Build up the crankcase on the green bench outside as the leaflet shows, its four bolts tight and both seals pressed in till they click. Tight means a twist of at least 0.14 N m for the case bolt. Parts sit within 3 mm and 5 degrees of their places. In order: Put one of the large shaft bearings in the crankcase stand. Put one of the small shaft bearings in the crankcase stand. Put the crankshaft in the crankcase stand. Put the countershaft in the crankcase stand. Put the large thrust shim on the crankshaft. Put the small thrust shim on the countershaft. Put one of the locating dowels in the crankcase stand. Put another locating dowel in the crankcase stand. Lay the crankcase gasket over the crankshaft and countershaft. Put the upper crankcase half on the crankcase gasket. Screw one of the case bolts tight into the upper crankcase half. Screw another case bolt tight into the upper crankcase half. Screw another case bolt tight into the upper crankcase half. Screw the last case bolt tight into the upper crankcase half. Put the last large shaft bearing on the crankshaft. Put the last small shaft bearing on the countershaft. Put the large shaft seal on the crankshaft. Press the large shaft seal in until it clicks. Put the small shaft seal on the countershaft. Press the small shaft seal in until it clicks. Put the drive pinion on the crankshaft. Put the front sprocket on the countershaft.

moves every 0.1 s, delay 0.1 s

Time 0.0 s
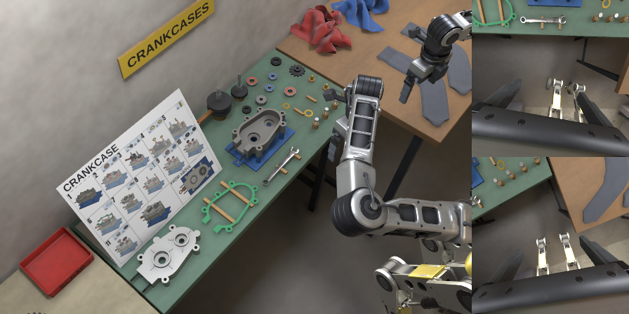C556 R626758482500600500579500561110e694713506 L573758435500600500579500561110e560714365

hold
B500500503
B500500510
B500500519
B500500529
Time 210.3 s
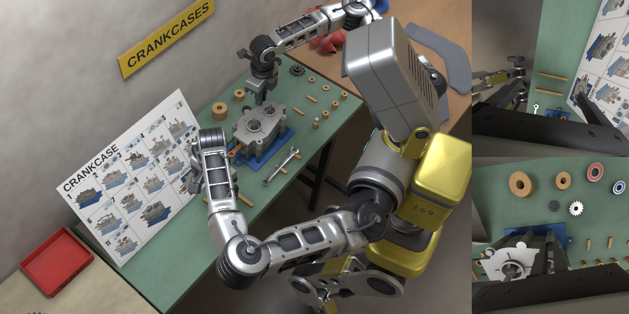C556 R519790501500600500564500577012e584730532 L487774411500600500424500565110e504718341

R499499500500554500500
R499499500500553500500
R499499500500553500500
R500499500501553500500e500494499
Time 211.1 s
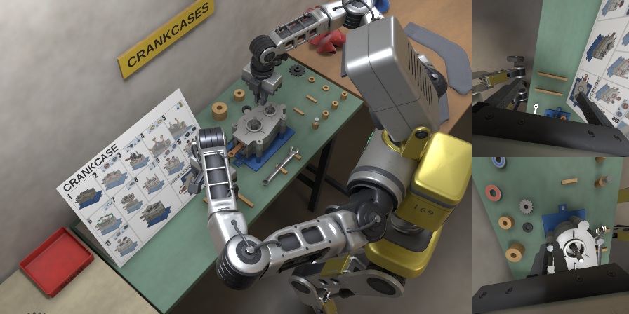C556 R519791501500600500576500435017e584727531 L487774411500600500424500565110e504718341

R500500500
R500500500500496500500
R500500500500478500500e500500500
R500501500500458500500
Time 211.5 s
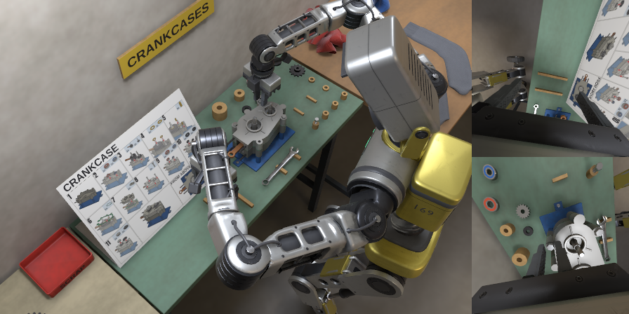C556 R519790501500600500571500429020e584727531 L487774411500600500424500565110e504718341

R500501500500448500500e501503501
R500500501500447500500
R500499500500447500500
R500500500500447500500e499502500
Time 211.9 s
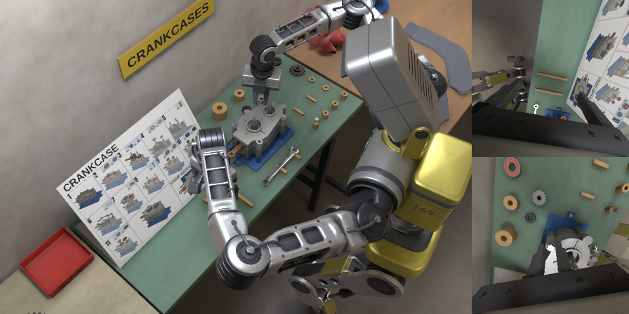C556 R519790501500600500600500492020e584729531 L487774411500600500424500565110e504718341

R501501500500446500500
R500500500500446500500
R500500500500447500500e500502500
R500500500500447500500
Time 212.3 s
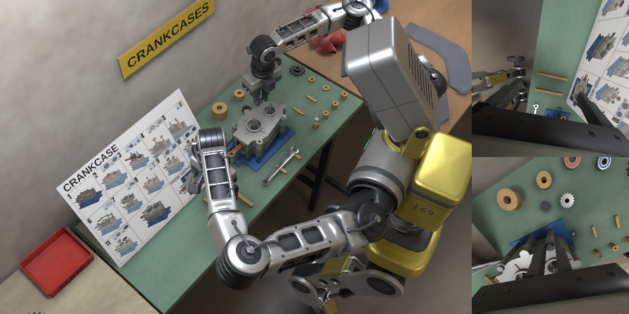C556 R519790501500600500575500567020e584730532 L487774411500600500424500565110e504718341

R500500500500447500500
R500500500500447500500
R500500500500446500500e500500500
R500500500500446500500
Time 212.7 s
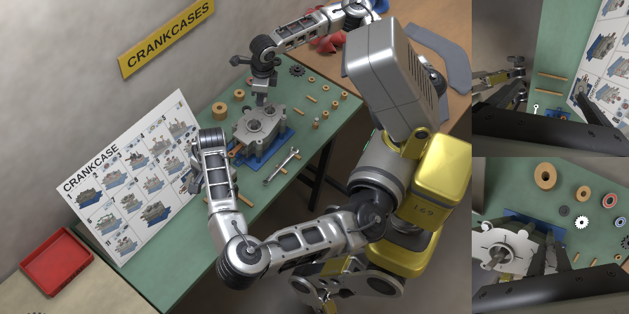C556 R519790501500600500504500600020e584732532 L487774411500600500424500565110e504718341

R500500500500447500500
R500500500500447500500
R500500500500447500500e500500500
R500500500500447500500
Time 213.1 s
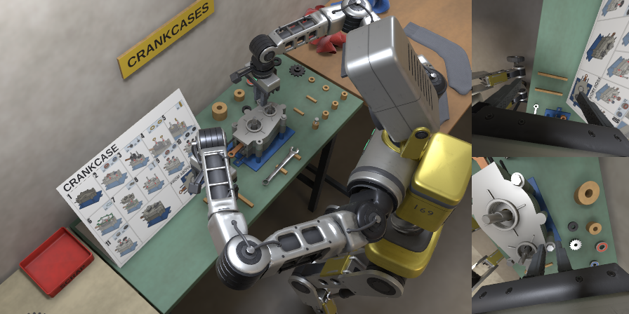C556 R519790501500600500431500572020e584733532 L487774411500600500424500565110e504718341

R500500500500447500500
R500500500500446500500
R500500500500446501500e500499500
R500500500500447501500
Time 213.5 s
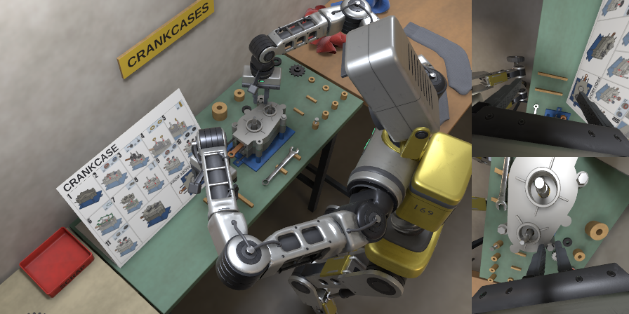C556 R519790501501600500400501500020e584734532 L487774411500600500424500565110e504718341

R500500500500447500500
R500500500500447500500
R500500500500447500500e500501500
R500500500500450500500
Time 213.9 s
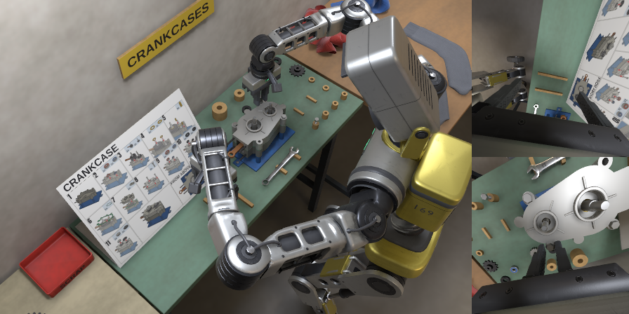C556 R519790501500600500431500428020e584735532 L487774411500600500424500565110e504718341

R500500500500469500500
R500500500500489500500
R500500500
R500500500500500500487
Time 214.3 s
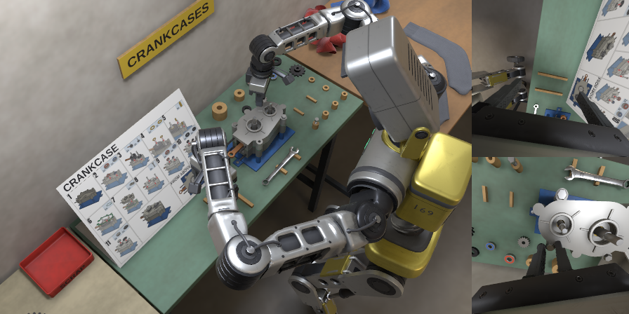C556 R519790501500600500472500404020e584735532 L487774411500600500424500565110e504718341

hold
hold
hold
R500500500500504500500
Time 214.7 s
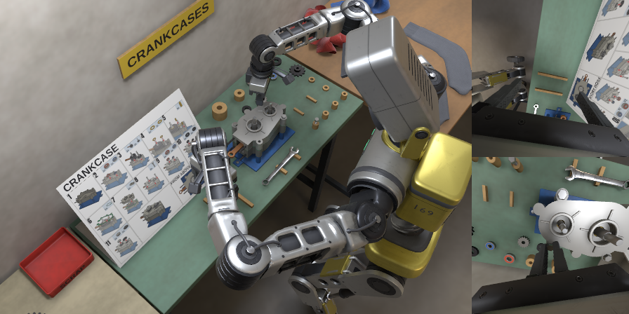C556 R519790501500600500472500404012e584735532 L487774411500600500424500565110e504718341

R500500500500523500500
R500500500500543500500e501495500
R500500500500553500500
R500500500500555500500
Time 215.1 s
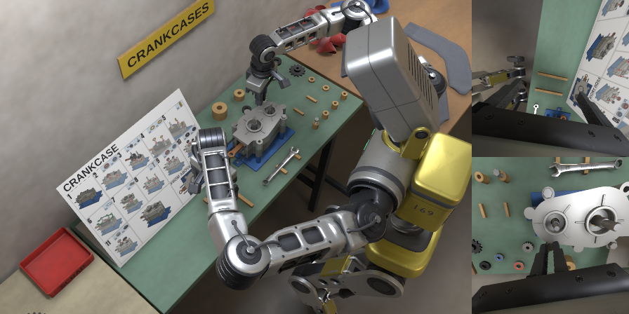C556 R519790501500600500442500419012e584734532 L487774411500600500424500565110e504718341

R500500500500554500500
R500500500500554500500e500498500
R500500500500555500500
R500500500500555500500
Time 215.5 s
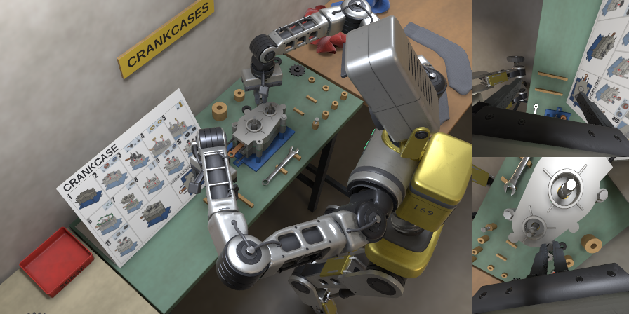C556 R519790501500600500401500487012e584734532 L487774411500600500424500565110e504718341

R500500500500554500500e499496499
R500500500500554500500
R499500500500554500500
R499500500500555500500e499497499
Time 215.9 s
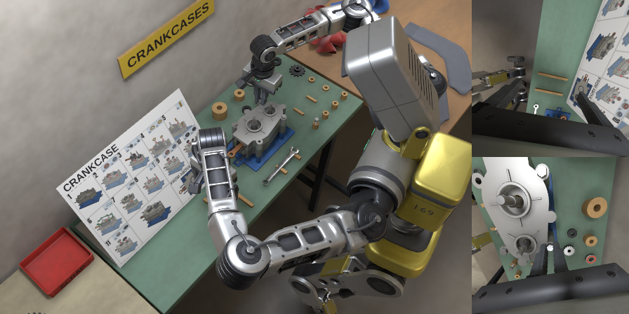C556 R519790501500600500423500564012e584733532 L487774411500600500424500565110e504718341

R499499500500555500500
R499499500500554500500
R499499500500554500500e500494499
R499499500500555500500
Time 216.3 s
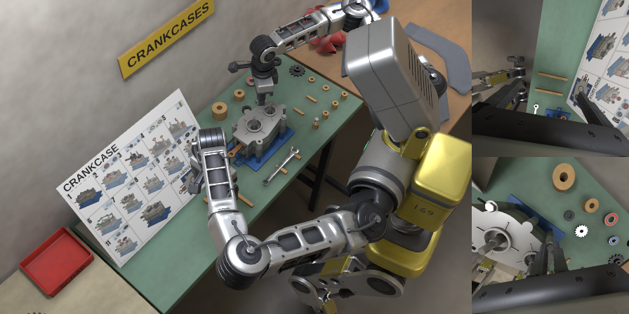C556 R519790501500600500495500600012e584732532 L487774411500600500424500565110e504718341

R499499500500555500500
R499499500500554500500
R499499500500554500500e500494499
R499499500500555500500
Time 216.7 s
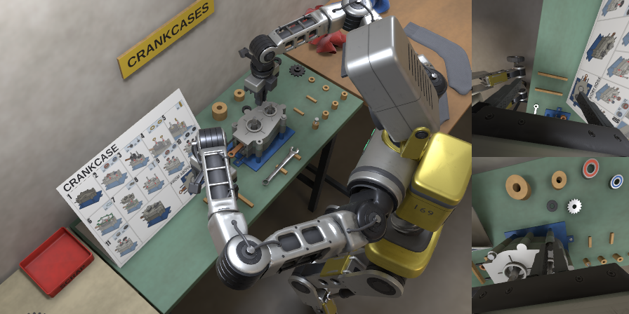C556 R519790501500600500570500572012e584731532 L487774411500600500424500565110e504718341

R499499500501555500500
R499499500501551500500
R500499500500532501500
R500499500500512501500
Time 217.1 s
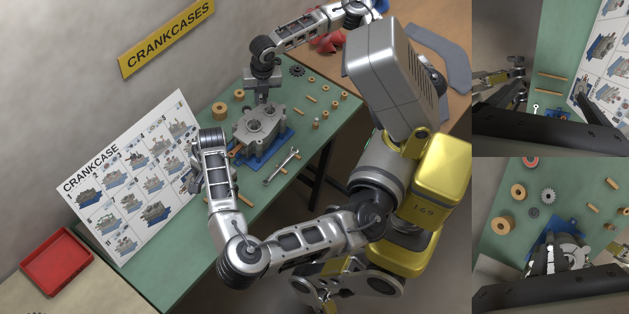C556 R519790501501600500600499501013e584729531 L487774411500600500424500565110e504718341

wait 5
R500498500
hold
hold
R500498500500501500510
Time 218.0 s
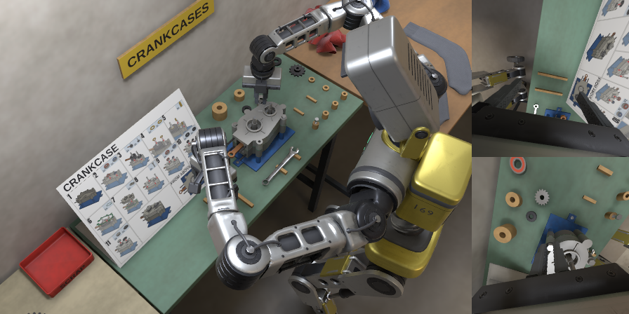C556 R519790501500600500600500491013e584729532 L487774411500600500424500565110e504718341

R500498500500501500508
hold
R500501500
hold
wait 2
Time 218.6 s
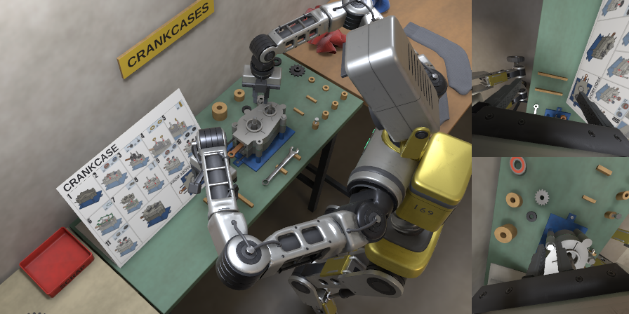C556 R519790501500600500599500490021e584729531 L487774411500600500424500565110e504718341

hold
hold
R500501500
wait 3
R500495500500498500500
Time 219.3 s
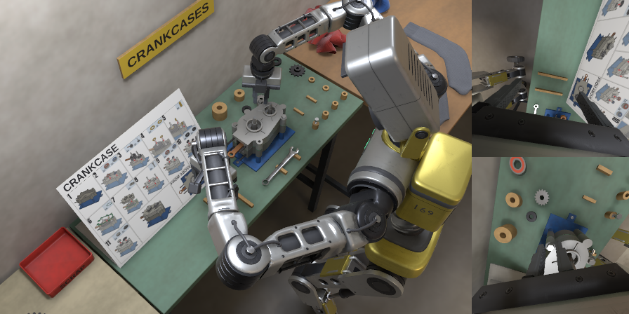C556 R519790501500600500599500490021e584729531 L487774411500600500424500565110e504718341

R501488500500495500500
R504479500500485500500
R510473499500474500504e510487503
R522478498500467500500e518489507
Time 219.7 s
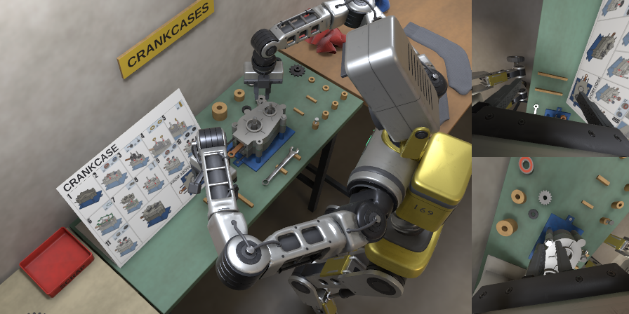C556 R520784501500600500600500506021e585727532 L487774411500600500424500565110e504718341

R532488498500464500500e524496511
R536500497500463500500e527503513
R537509497500463499500e526507512
R536516497500463499500e527512512
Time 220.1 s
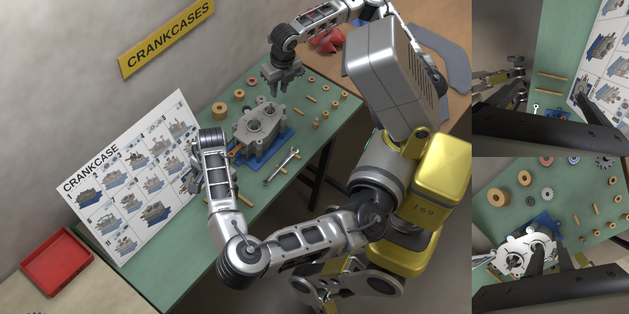C556 R534780500499600500582500557025e595725536 L487774411500600500424500565110e504718341

R535518498500464499500e526512510
R534520498500464499500e525510508
R533521497499463500500
R533521497499463500500
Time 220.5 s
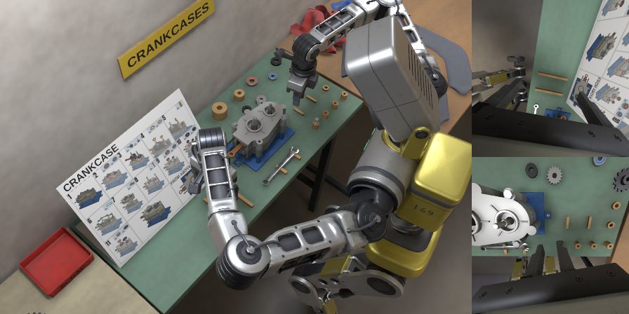C556 R550788499500600500539500592025e606729541 L487774411500600500424500565110e504718341

R532521498500464499500
R528523498501465499500
R521524498500468500500
R512520499500477500500
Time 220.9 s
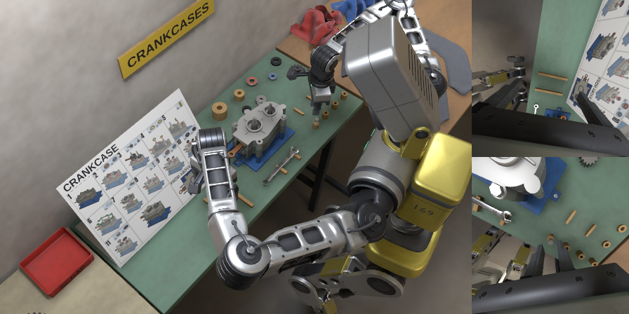C556 R563798498500600500486500599025e617735543 L487774411500600500424500565110e504718341

R505514500500486500500
R501507500500493500500
R500502500
hold
